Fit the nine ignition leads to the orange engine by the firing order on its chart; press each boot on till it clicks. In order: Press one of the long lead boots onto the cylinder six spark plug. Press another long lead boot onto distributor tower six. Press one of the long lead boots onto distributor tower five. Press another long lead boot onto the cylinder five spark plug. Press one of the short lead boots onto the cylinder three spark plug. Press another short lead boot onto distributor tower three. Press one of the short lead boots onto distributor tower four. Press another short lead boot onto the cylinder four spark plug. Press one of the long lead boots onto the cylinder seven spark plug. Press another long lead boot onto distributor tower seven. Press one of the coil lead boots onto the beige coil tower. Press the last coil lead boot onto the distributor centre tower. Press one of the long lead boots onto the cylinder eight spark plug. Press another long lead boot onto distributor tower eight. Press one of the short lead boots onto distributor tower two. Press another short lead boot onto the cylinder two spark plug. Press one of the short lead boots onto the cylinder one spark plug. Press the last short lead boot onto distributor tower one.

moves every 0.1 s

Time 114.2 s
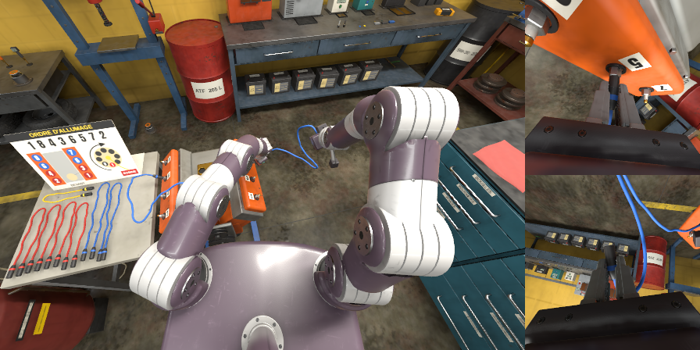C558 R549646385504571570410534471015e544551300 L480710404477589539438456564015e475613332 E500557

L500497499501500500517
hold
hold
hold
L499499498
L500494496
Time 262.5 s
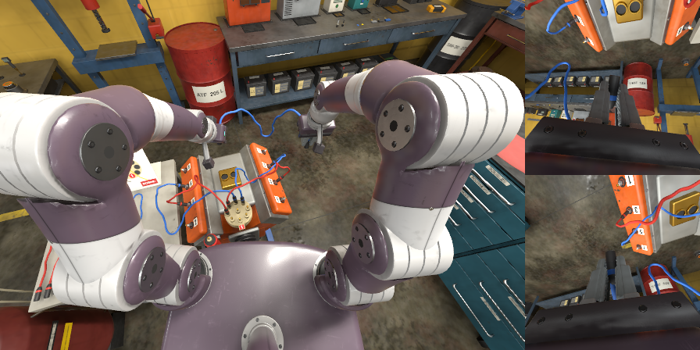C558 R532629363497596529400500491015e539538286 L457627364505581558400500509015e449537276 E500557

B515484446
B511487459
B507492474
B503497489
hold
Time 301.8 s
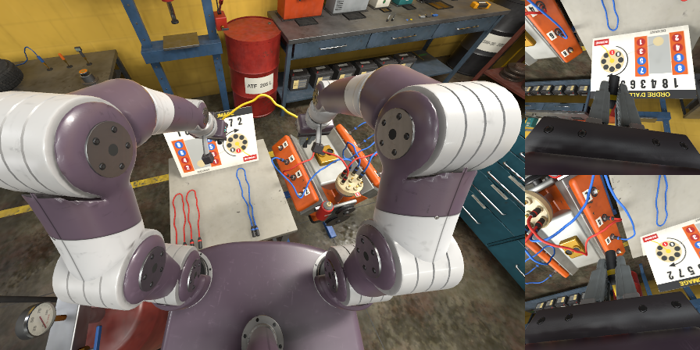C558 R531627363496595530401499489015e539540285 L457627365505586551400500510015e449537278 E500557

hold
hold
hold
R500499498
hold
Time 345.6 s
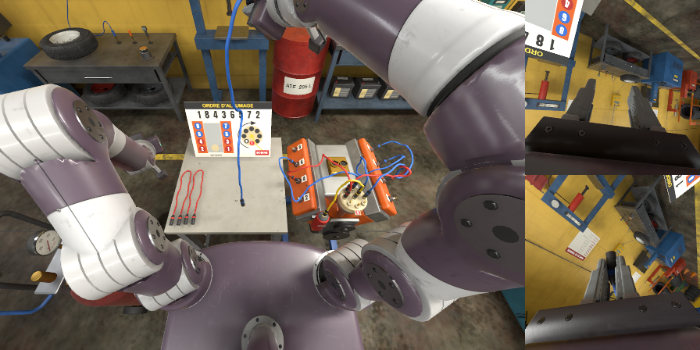C558 R489539372459532585455575451015e542532261 L394632365461555574411499454050e434543288 E500557

hold
hold
hold
hold
hold
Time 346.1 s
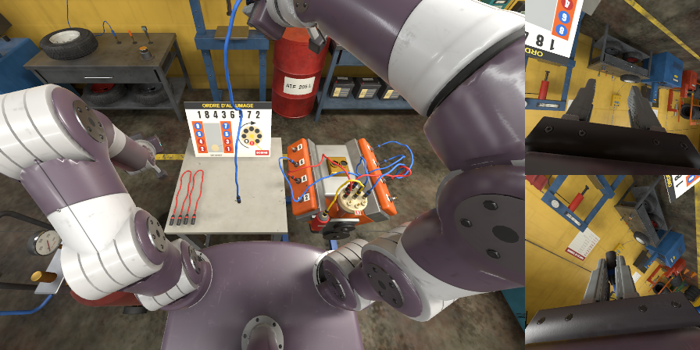C558 R489539372459532585455575451015e542532261 L394632365461555574411499454050e434543288 E500557

hold
hold
hold
hold
hold
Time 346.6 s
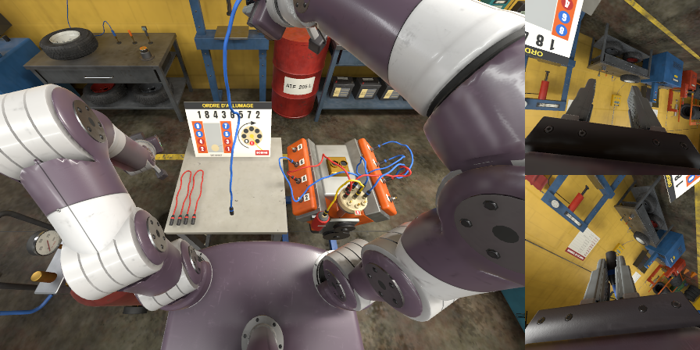C558 R489539372459532585455575451015e542532261 L394633365461555574411499454050e434543288 E500557

hold
hold
hold
hold
hold
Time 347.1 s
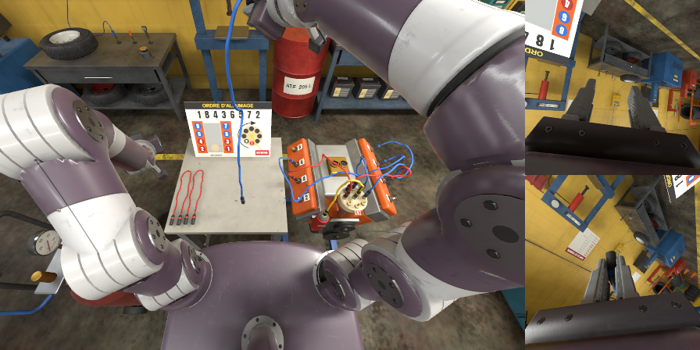C558 R489539372459532585455575451015e542532261 L394632365461555574411499454050e434543288 E500557

hold
hold
hold
hold
hold
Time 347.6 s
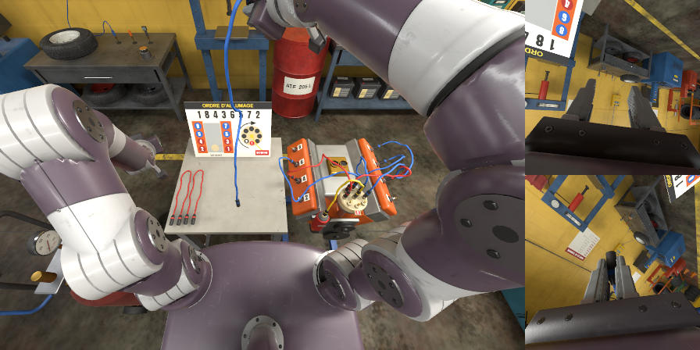C558 R489539372459532585455575451015e542532261 L394632365461555574411499454050e434543288 E500557

hold
hold
hold
hold
hold
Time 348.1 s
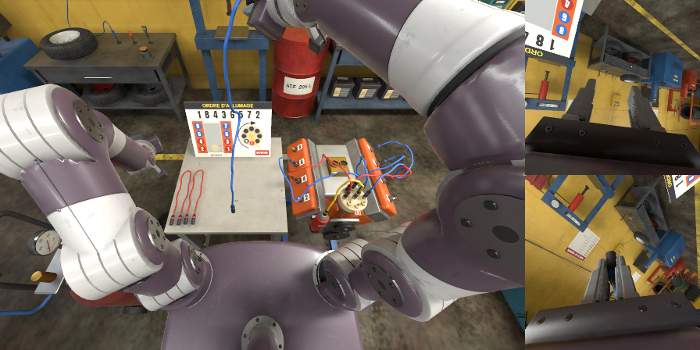C558 R489539372459532585455575451015e542532261 L394632365461555574411499454050e434543288 E500557

hold
hold
hold
hold
hold
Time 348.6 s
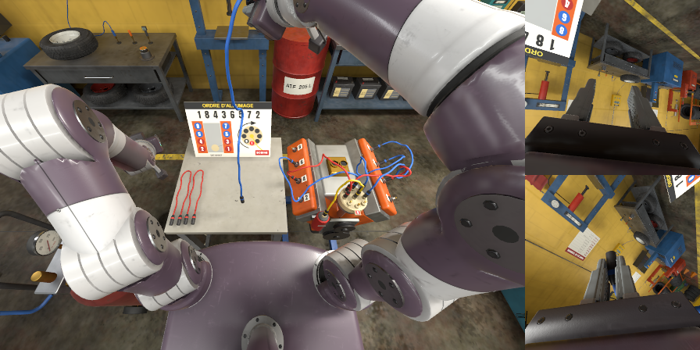C558 R489539372459532585455575451015e542532261 L394632365461555574411499454050e434543288 E500557

hold
hold
hold
hold
hold
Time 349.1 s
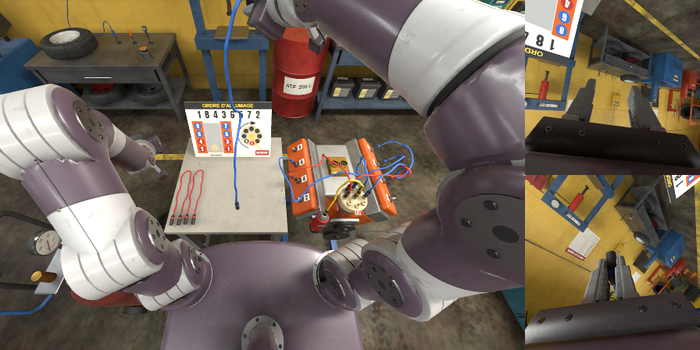C558 R489539372459532585455575451015e542532261 L394633365461555574411499454050e434543288 E500557

hold
hold
hold
hold
hold
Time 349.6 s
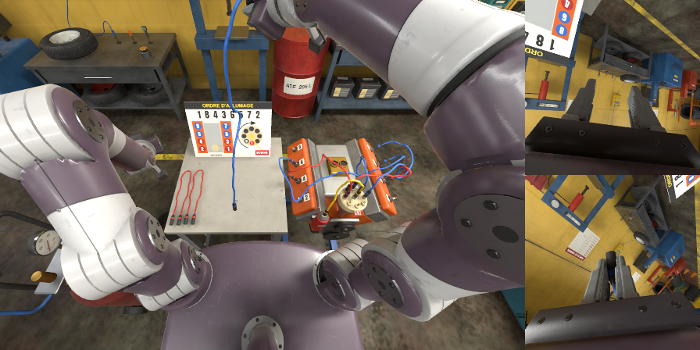C558 R489539372459532585455575451015e542532261 L394632365461555574411499454050e434543288 E500557

hold
hold
hold
hold
hold
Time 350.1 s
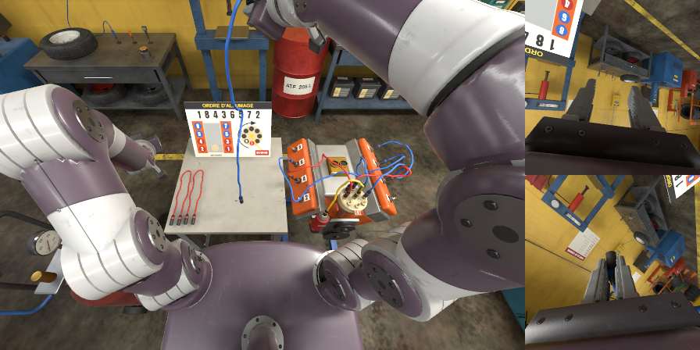C558 R489539372459532585455575451015e542532261 L394632365461555574411499454050e434543288 E500557

hold
hold
hold
hold
hold
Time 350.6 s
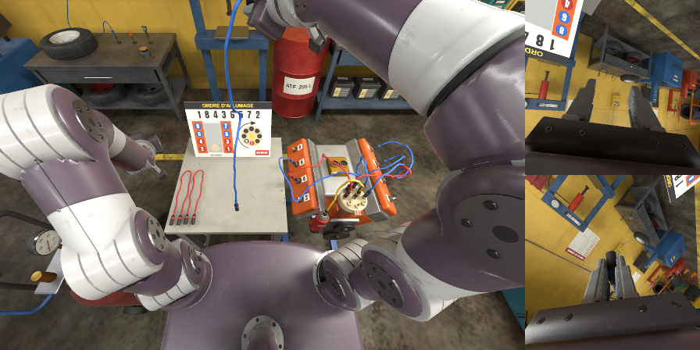C558 R489539372459532585455575451015e542532261 L394632365461555574411499454050e434543288 E500557

hold
hold
hold
hold
hold
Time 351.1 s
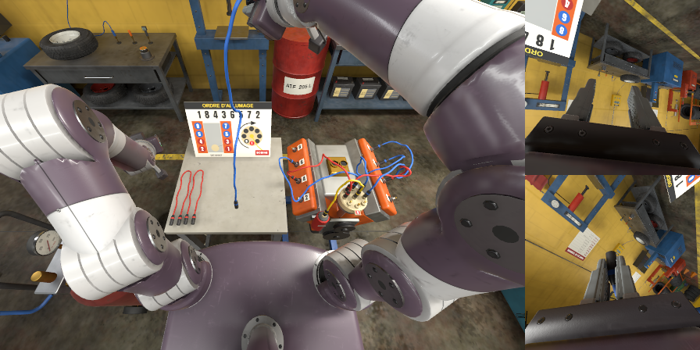C558 R489539372459532585455575451015e542532261 L394632365461555574411499454050e434543288 E500557

hold
hold
hold
hold
hold
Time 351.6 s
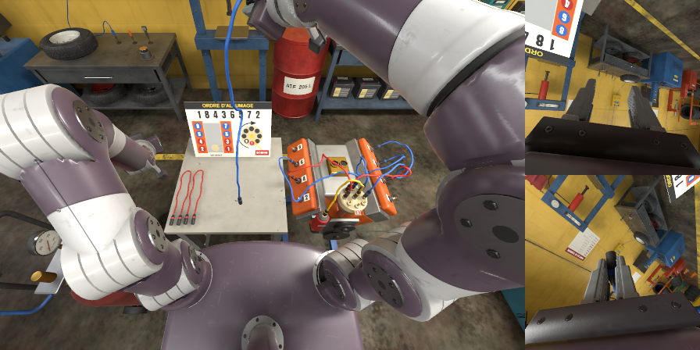C558 R489539372459532585455575451015e542532261 L394632365461555574411499454050e434543288 E500557

hold
hold
hold
hold
hold
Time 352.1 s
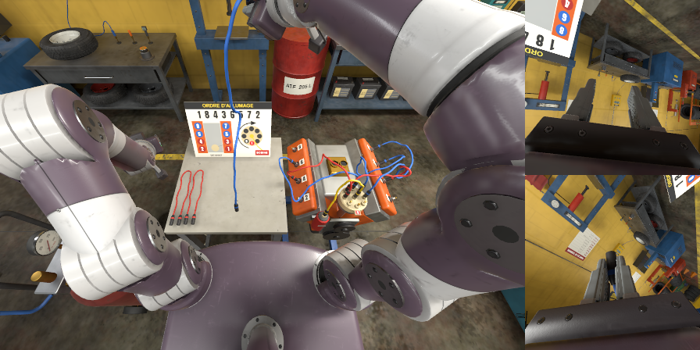C558 R489539372459532585455575451015e542532261 L394632365461555574411499454050e434543288 E500557

hold
hold
hold
hold
hold
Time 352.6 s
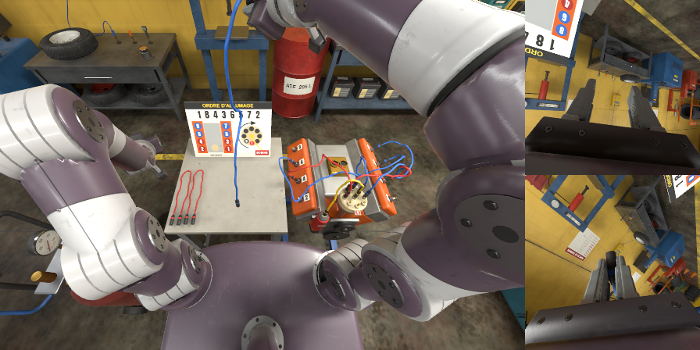C558 R489539372459532585455575451015e542532261 L394632365461555574411499454050e434543288 E500557

hold
hold
hold
hold
hold
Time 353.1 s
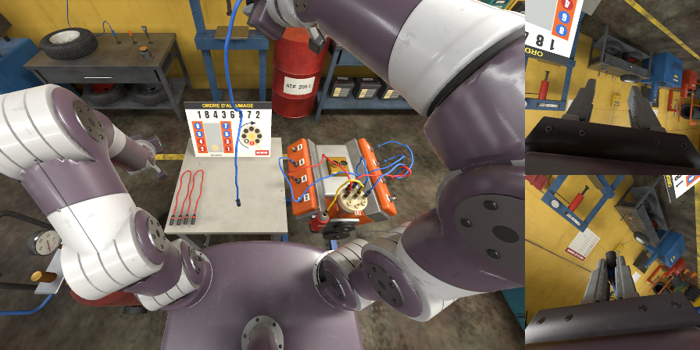C558 R489539372459532585455575451015e542532261 L394632365461555574411499454050e434543288 E500557

hold
hold
hold
hold
hold
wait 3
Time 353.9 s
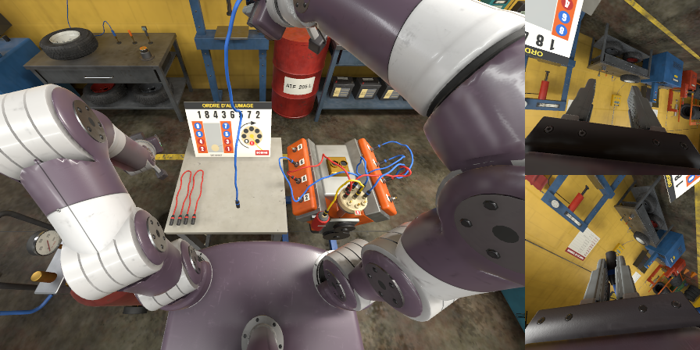C558 R489539372459532585455575451015e542532261 L394632365461555574411499454050e434543288 E500557

hold
hold
hold
hold
hold
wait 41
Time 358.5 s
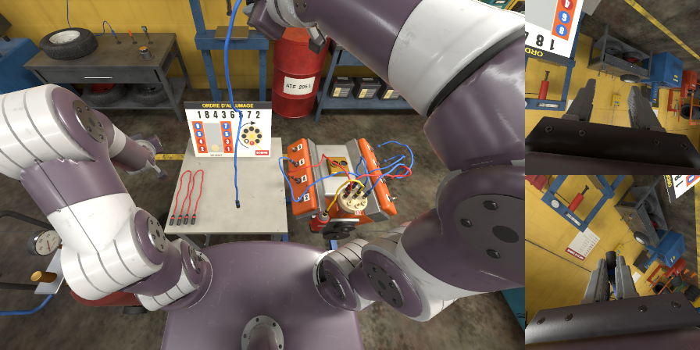C558 R489539372459532585455575451015e542532261 L394632365461555574411499454050e434543288 E500557

L513506492499505499500
L527514485497510499500
L538521478495513499500
L545525475493516498500
L548526473493518498500
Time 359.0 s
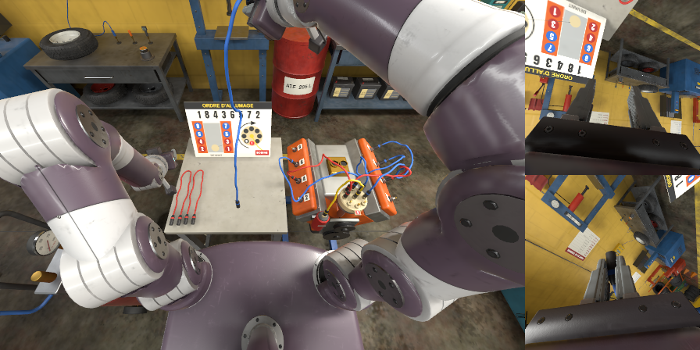C558 R489539372459532585455575451015e542532262 L411642356478562576404498474050e435543286 E500557

L548526473493519498500
L546526474494520497500
L545525475494520497500e499507506
Re500501500 L543524475494520498500e499510505
L542523475494520498500
